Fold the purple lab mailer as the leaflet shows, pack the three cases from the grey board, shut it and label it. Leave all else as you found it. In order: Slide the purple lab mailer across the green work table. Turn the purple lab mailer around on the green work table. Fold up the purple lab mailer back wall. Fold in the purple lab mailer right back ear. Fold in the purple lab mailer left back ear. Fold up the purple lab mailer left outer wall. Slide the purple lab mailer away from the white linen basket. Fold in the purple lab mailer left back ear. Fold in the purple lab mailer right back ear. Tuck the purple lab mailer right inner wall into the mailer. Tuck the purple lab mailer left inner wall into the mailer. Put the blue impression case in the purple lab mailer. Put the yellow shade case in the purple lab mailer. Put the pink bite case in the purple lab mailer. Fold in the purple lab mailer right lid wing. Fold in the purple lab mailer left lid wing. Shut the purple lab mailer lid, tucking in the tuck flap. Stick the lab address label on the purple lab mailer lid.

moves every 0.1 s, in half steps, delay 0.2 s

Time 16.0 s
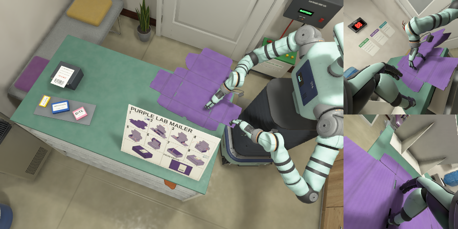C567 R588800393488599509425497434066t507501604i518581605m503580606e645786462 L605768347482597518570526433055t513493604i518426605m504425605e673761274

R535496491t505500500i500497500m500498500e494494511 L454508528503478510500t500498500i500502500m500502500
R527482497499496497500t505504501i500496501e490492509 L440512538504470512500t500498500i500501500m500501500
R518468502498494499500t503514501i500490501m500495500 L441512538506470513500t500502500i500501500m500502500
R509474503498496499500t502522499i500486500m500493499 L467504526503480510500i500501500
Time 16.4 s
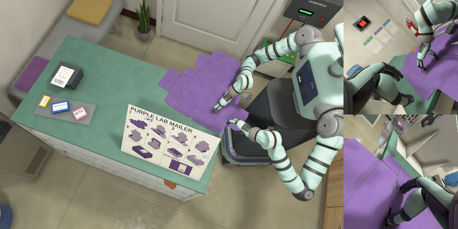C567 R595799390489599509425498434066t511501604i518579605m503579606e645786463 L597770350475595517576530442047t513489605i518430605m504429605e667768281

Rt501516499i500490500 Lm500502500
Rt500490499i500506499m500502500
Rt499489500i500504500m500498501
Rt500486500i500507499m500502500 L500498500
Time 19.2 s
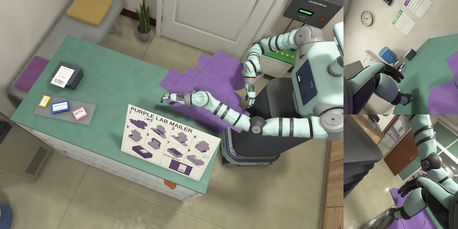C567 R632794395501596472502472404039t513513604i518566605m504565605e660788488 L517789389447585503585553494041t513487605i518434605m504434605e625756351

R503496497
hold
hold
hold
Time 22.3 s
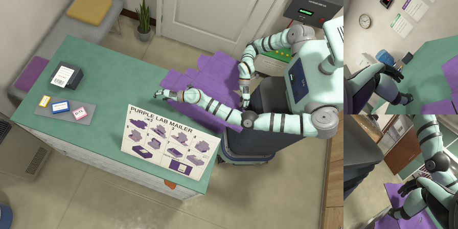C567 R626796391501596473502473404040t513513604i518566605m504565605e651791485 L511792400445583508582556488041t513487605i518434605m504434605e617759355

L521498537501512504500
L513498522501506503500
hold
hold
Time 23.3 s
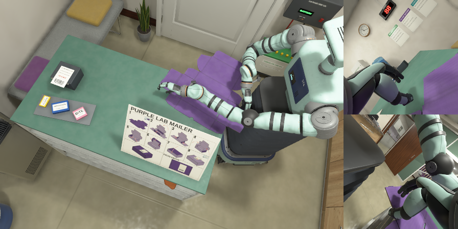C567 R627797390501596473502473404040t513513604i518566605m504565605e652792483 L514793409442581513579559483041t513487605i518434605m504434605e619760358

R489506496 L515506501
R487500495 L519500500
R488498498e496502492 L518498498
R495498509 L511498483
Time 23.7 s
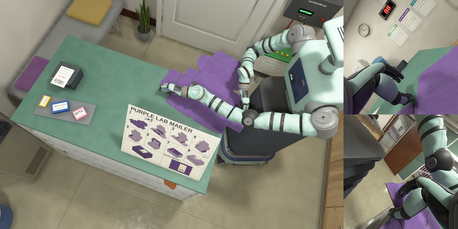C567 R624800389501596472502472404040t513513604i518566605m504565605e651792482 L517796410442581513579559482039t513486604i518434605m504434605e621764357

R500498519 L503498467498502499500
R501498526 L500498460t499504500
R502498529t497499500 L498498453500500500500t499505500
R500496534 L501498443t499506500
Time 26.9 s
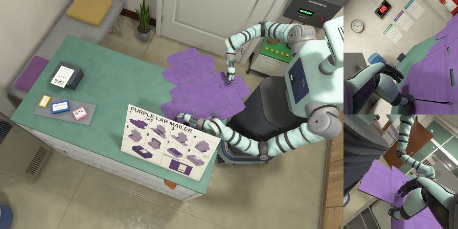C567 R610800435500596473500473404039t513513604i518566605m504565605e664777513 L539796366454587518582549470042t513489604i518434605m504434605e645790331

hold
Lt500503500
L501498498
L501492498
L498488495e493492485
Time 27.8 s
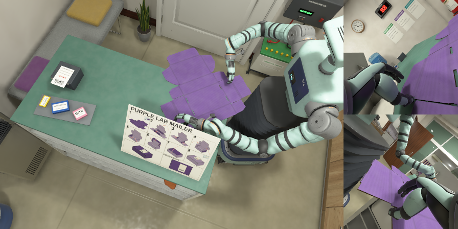C567 R610800435500596473500473404039t513513604i518566605m504565605e664777513 L538796364453587517582550471043t513490605i518434605m504434605e644789327

R504498495 L504504506
R501498498 L509500510
R497498503 L516498510499502497500
R496496511 L524500504498506495500
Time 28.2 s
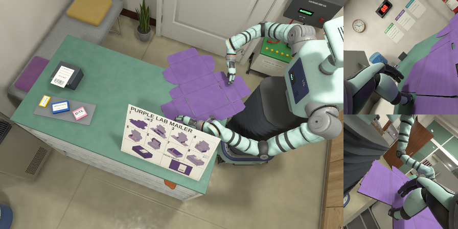C567 R611800434500596473500473404040t513513604i518566605m504565605e664777513 L538797364453587517582550471040t512486605i518434605m504434605e645790328

R493496521500502500500t500501500 L533500497498508495500
R490498528500504500500t499501500 L541498492498508493500
R488498532500504500500 L546498491497510490500t502503500
R486498533500504500500t499502500e506496506 L552500491495512490500t502503500
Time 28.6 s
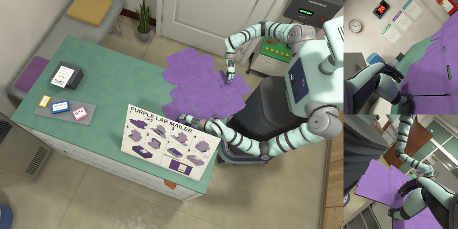C567 R609800438500596472499472404041t514512605i518566605m504565605e665776515 L544797364457589517582546466038t511485605i518434605m504434605e648791325

R483498534500504500500t499502500e502496505 L558500491495514490500
R482496532502504501500e500494506 L563500491494516487500t502503500
R480496525502506501500 L564500487494516487500
R479498516500506500500t499501500 L565500485495516490500
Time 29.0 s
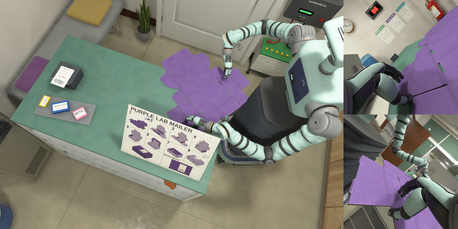C567 R605800446499596472496472404040t513513605i518566605m504565605e666774516 L556798363466592517582539457040t512487604i518434605m504434605e653792318

R481498512500504500500 L567500486496520492500
R480496508500504500500 L566500488498524495500
R479496505502506501500 L565500490499524496500
R478498503501506503500 L565500490499526497500
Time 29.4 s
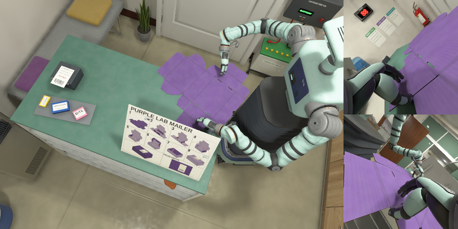C567 R600800450498596472492472404039t512513605i518566605m504565605e664773516 L571798360474595518577531444041t513488604i518434605m504434605e661792308

R477498498499506502500 L565498490499528497500e535490462
R476498496500508500500 L567498490499528497500t500501500
R476496496500506500500 L567500492501526498500
R477496494500506500500 L566502494501526498500
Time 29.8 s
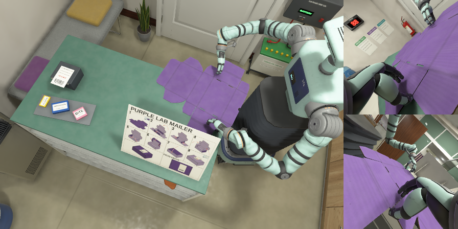C567 R594800450496596472487472405039t512513605i518566605m504565605e661774514 L586798359480596521565529430041t514488604i518434605m504434605e669789300

R476496491502508501500t501500500 L565502496499526497500
R472498488501508503500 L566502498499526497500e532488475
R469498485499508502500 L566502500501526498500t500499500e532492482
R468496482500508500500 L565502502501524498500e532490482
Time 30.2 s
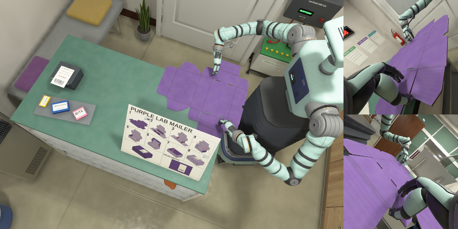C567 R588800448495596473482473405039t512513605i518566605m504565605e656774512 L601799358485596524550528418041t513488604i518434605m504434605e677786293

R467496480500510500500 L564500504501520498500e533490484
R470496478497510501500 L554498503500514500500
R478496479497510503500 L532498499
R481496482499508502500 L515498493t500499500
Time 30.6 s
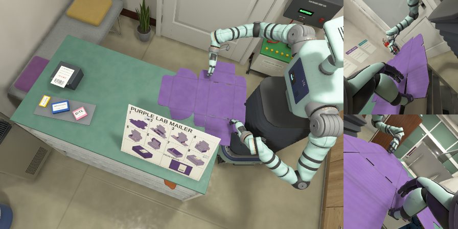C567 R580800443493596472475472407040t513513605i518566605m504565605e651775508 L616799359490596526535528411041t513488604i518434605m504434605e685785290

R483496481499506502500 L507498488
R489498479497506501500 L502498484
R491498478497506501500 L497498480
R493496478 L494496481
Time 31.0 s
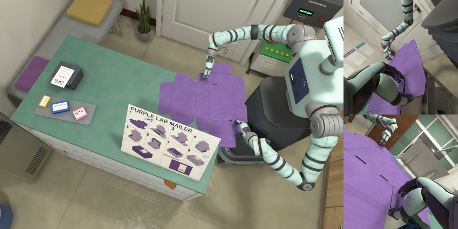C567 R576800440491596472471471409040t513513605i518566605m504565605e648777505 L618799357490596526535528410040t513487604i518434605m504434605e688783288

L498496489
L501498498
hold
Rt500500499
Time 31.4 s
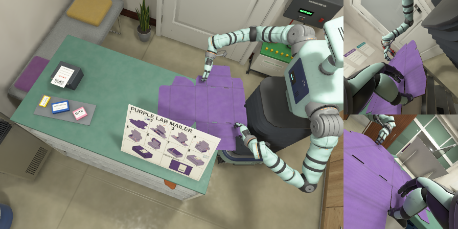C567 R575799436490595471469470410040t513513605i518566605m504565605e647777503 L617799354490596526535528410040t513487604i518434605m504434605e688782287

hold
Rt499500500
Rt500500501 L499500502
hold
hold
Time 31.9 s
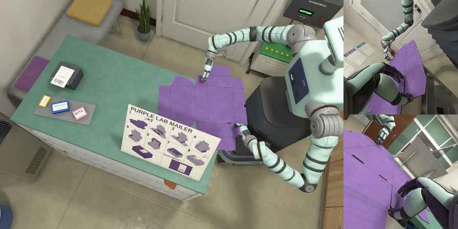C567 R575799436490595471469470410040t512513604i518566605m504565605e647777503 L617799354490596526535528410040t513487604i518434605m504434605e688782287

hold
R496494505t500500499m500501500 L508490496t500504500i500496500m500496500
R491486512t500497499i500503500m500503500 L511478493500502500500i500497500m500497500
R489464526500498500500t500492499i500508500m500508500 L511462506497508501500t500509500i500492500m500492500
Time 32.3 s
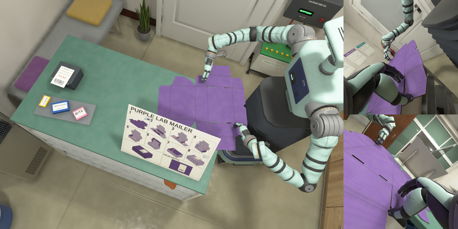C567 R574799437490595471469470410040t513513605i518566605m504566605e647777503 L617799354490596526535528410041t513487604i518433605m504434605e688782286

R483448541500492500500t500487500i500513500m500513500 L508454524492516504500t500512500i500489500m500488500e450482486
R476460560497486501500t500483500i500516500m500517500 L508462541490524505500t500516500i500484500m500484500e431488496
R470480576496482501500t500483499i500516499m500517500 L507478551488530504500t500516499i500485499m500483500e423492506
R469496585497480501500i500510499 L506488555487532506500i500490498e422496516
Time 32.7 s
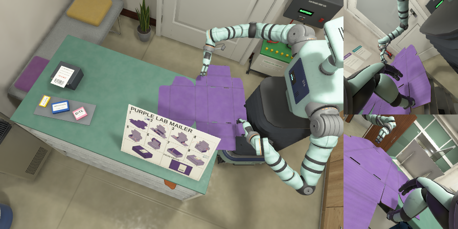C567 R570791445492595470475469408064t512501604i518578605m504578605e643771506 L619791358490597522523523406067t512500605i518421606m504422606e679778283

R471502585497480501500i500505499 L507494556489530507500e424498523
R471504585498480499500 L507498556489530507500e424498528
R473502580500480500500 L506498553487532506500e423498536
R485500548500488500500 L506500553487532506500
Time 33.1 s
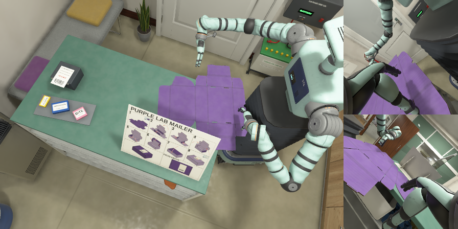C567 R563792464497594466490466407080t512490603i518589604m504589605e635764506 L620790371490599514499514401081t512510603i518414605m504410605e662777288

L508508554490530505500
R503498499502500501500 L508522550490526505500
L507532541492522505500
L505534521497514503500
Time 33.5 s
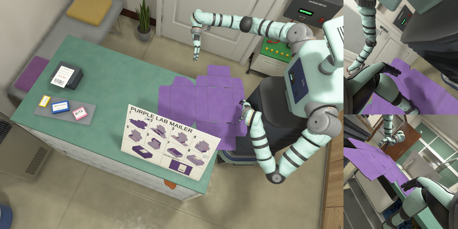C567 R560792471498594465495465406080t512490603i518589604m504589605e631760504 L620793383489599507476504403081t512511603i518414605m504410605e647777298

R503496499 L502530505
L503522499
L503516497e515516505
L503516499e514514507
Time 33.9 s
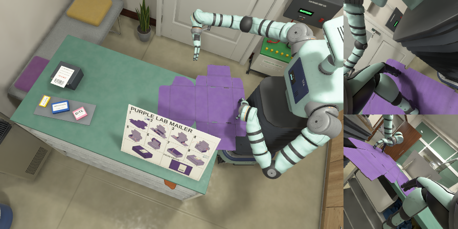C567 R560792471498594466495466406080t512490603i518589604m504589605e632760504 L621800386488599506470502405081t512511603i517414605m503410605e648781301

L503514499t501500500m500501500e511510504
L503508499
hold
L501500498
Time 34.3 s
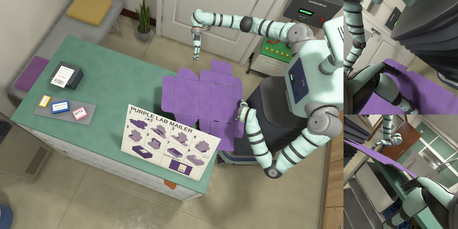C567 R560792471498594466495466406080t512490603i518589604m504589605e632760504 L621803386488599506470502405081t513511603i517414605m503410605e651783302

hold
Lm501502500
Rt503502501i500502499
Rt524515502i501510496m500506499 Lm501502501
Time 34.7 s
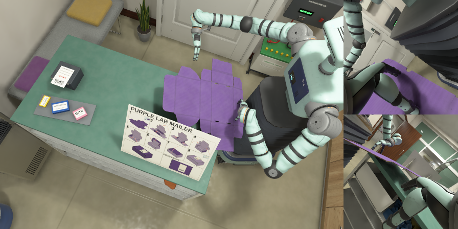C567 R560792471498594466495466406080t512490603i518589604m504589605e631760504 L621803386488599506470503405081t513511603i517414605m503409605e651783302

Rt546541493i502518491m500515496
Rt548565477i504527481m500530488
Rt522577462i504520485m500529486 Lm500502501
Rt494563464m500524485 Lm500503501
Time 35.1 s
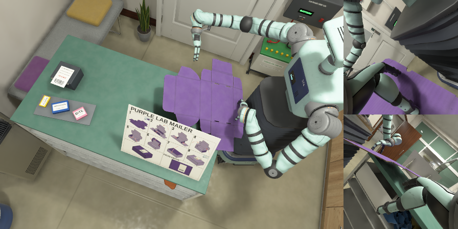C567 R560792471498594466495466406070t555522599i520606596m503605602e631760504 L621803386488599506470503405081t513511603i517414605m504410605e651783302

Rt483538477
Rt486518488i500502497m500506494
Rt493507495i500502497
Rt495503498i500503497m500502497
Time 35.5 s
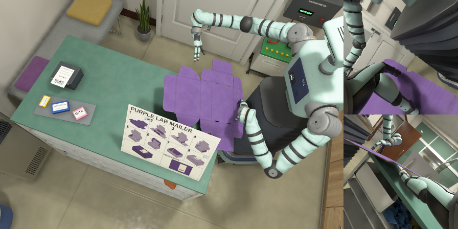C567 R560792471498594466495466406026t552584564i522617585m503629587e631760504 L621803386488599506470503405081t513511603i518414605m504410605e651783302

Rt496501501m500502498
hold
Rt499500500i500502497
Ri500502497m500501498
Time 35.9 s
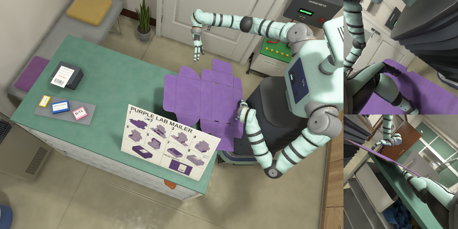C567 R560792471498594466495466406025t547587563i522619583m503629586e631760504 L621803386488599506470503405081t513511603i518414605m504410605e651783302

Rm500500499 Lm500503500
Rm500499500
Rm500499501
hold
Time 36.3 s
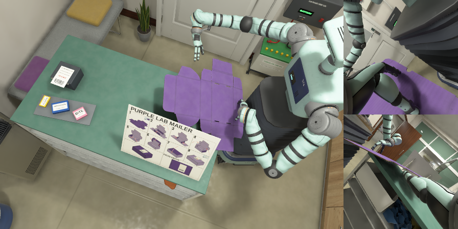C567 R560792471498594466495466406024t546587562i522619583m503629585e631760504 L621803386488599506470503405081t513511603i518413605m504410605e651783302

Rt499501500
hold
Rt500500501 Lm500504501
Rt501500500
hold
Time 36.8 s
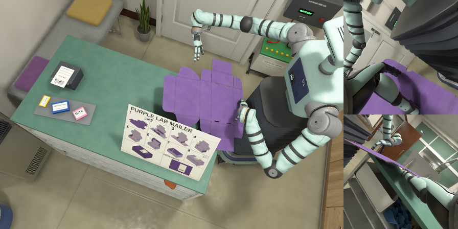C567 R560792471498594466495466406023t546588562i522619583m503629585e631760504 L621803386488599506470503405081t513511603i518413605m504410605e651783302

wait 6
Lm499504501
R501504496
R500536487 Lm499504502
R502566477
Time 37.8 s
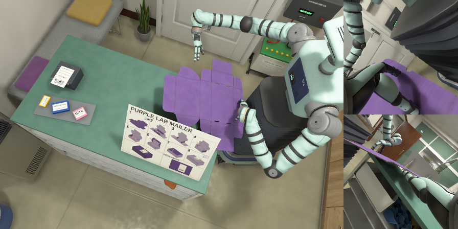C567 R560793471498594466495466406024t547587562i522619583m503629585e631761504 L621803386488599506470503405081t513511603i518412605m503410605e651783302

R501572479
R500558481502500501500
R499530461
R498506442 Lm500503500
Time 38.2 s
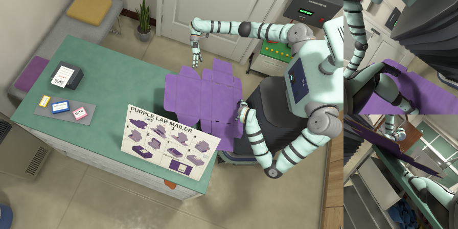C567 R560809465498594466495466406024t547587562i522619583m503629586e631766498 L621803386488599506470503405081t513511603i518412605m503411606e651783302

R496496435
R495496432
R495496432
R496496435
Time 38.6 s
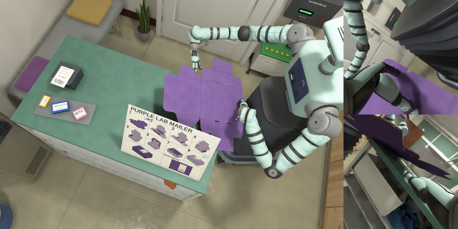C567 R559809452498594466495466406024t547587562i522619583m503629586e630770493 L621803386488599506470503405081t513511603i518412605m503410605e651783302

R496496435
R496496435
R497496433
R497496437 L501498498
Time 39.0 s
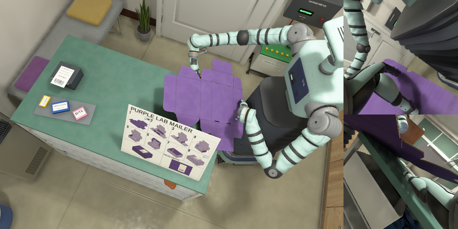C567 R558809436498594466495466406024t547587562i522619583m503629586e628772487 L621803386488599506470503405081t513511603i518412605m503410605e651783302

R498496463 L501492498
L501484498
L500480500m500503500
L497478501497498501500m500501500
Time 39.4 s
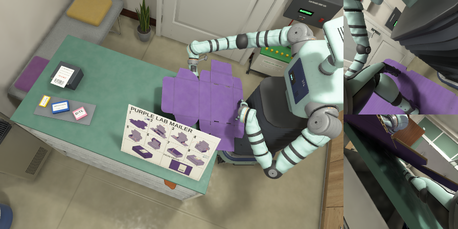C567 R557809429498594466495466406024t547587562i522619583m503629586e626772483 L621802385488599506470502405081t513511603i518412605m504411606e650782302

L482474504499492502500m500498499
L460470505501486504500
L434472506502476505500e472490518
L412478509502470505500m500499500e473496527
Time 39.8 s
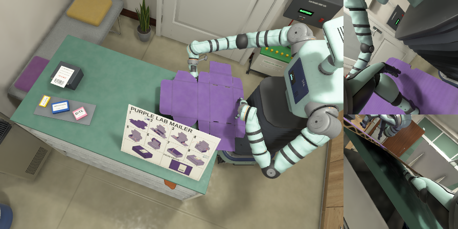C567 R557809429498594466495466406024t547587562i522619583m503629586e627772483 L614796386485599505478501402081t513511603i518412605m503411605e645779302

L406490507501468504500e472496530
L411502504499470502500e477498528
L435514502501480503500
L464520500
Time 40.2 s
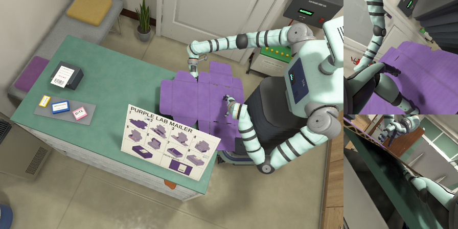C567 R557809429498594466495466406024t547587562i522619583m503629586e627772484 L595795387484599502498501400081t513511603i518412605m503410605e639778308

L485522499499498502500
L496520499
L500522500
L500524500
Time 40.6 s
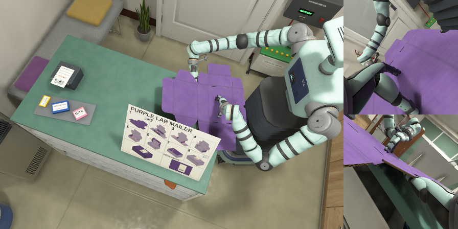C567 R557809429498594466495466406024t547587563i522619583m503629586e627772483 L591798387483598503501503400081t513511603i518412605m505409604e639779310

Rt501500499 L501520498m498501501
Lm499501502
Li501498499m499501502
Rt501501497 Lt501498501i501497499
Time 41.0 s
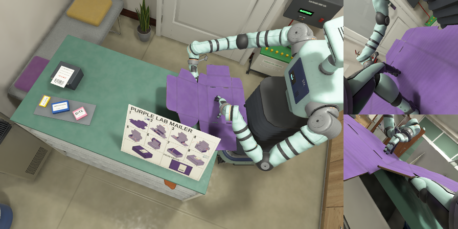C567 R557809429498594467495466406025t546586565i522619583m503629586e627772483 L590800387482598502502503400081t512512603i517412605m504410605e640780310

Ri500500499
Li501497499
Rt500502496 L501514498i501498499
Ri500500499 L501516498t501498501i501500500
